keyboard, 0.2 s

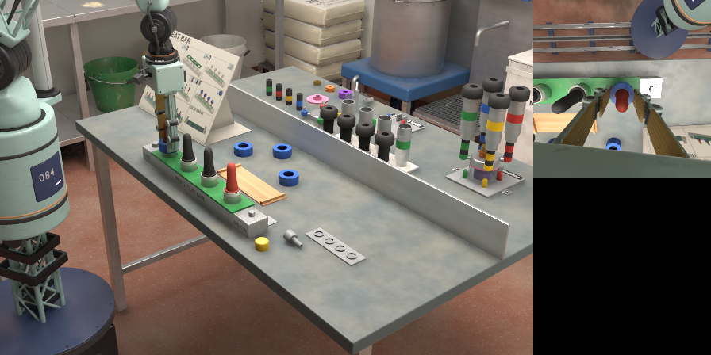R -288 838 1801, 0 100 0, -46 0 89, 55. Base. Camera 939, 0 47 88, 100 0 0

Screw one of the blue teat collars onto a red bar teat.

> e13 x4
